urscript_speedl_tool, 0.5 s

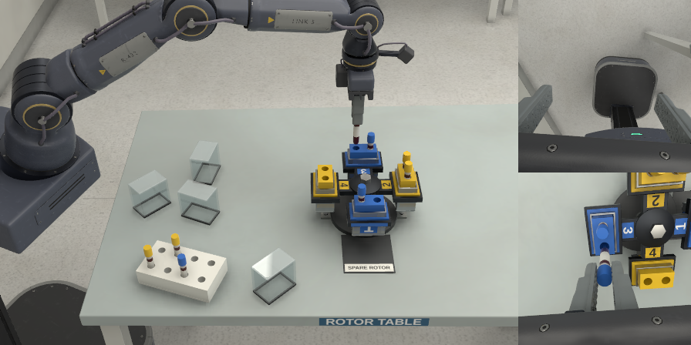R 158 814 1157, 0 100 0, -3 0 -100, 14. L -625 652 1615, 0 100 0, 89 0 -46, 110. Base. Camera 1015, -3 64 77, 100 5 0

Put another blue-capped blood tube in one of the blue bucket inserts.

speedl(in_tool([0.004, -0.001, 0.034, 0.00, 0.00, 0.02]), a=5) # right
rq_move(240) # right
speedl(in_tool([0.000, 0.000, 0.000, 0.00, 0.00, 0.00]), a=5) # left
rq_move(0) # left
set_base([0.000, 0.000, 0.000])
